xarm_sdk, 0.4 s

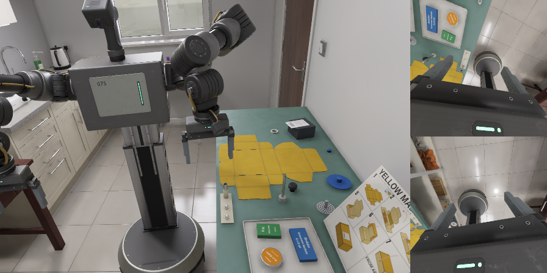R 568 -239 318, 0 0 -100, 0 -100 0, 110. L 554 303 403, 0 0 -100, 0 -100 0, 110. Base. Camera 1176 255 829, -86 6 -50, 10 99 -7
right.set_servo_cartesian([568.3, -238.8, 318.2, -179.9, 0.0, 0.0])
right.set_gripper_position(850)
left.set_servo_cartesian([553.8, 303.1, 402.9, -179.9, 0.0, 0.0])
left.set_gripper_position(850)
base.move(0.0, 0.0, 0.0)

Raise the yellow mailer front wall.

right.set_servo_cartesian([569.6, -236.4, 317.9, -180.0, 0.0, 0.0])
left.set_servo_cartesian([554.7, 305.3, 401.7, -180.0, 0.0, 0.0])
base.move(0.4, 0.0, 6.8)
